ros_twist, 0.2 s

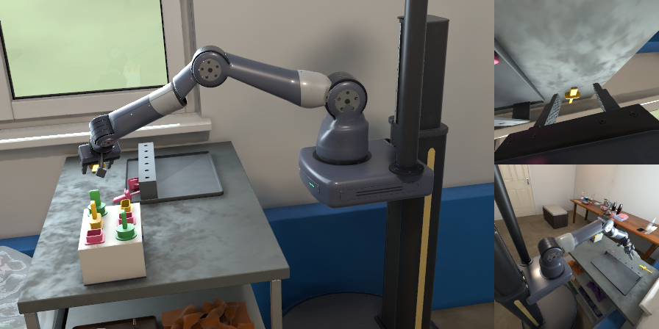R 750 -251 55, 22 -68 -70, 95 30 0, 65. Base. Camera 610 1445 683, -18 -91 -36, -98 20 -4

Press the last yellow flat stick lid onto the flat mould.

twist: {linear: {x: 0.001, y: -0.005, z: -0.002}, angular: {x: 0.00, y: 0.00, z: 0.00}}
gripper: {position: 0.065}
cmd_vel: {linear: {x: -0.022, y: -0.231}, angular: {z: 0.00}}
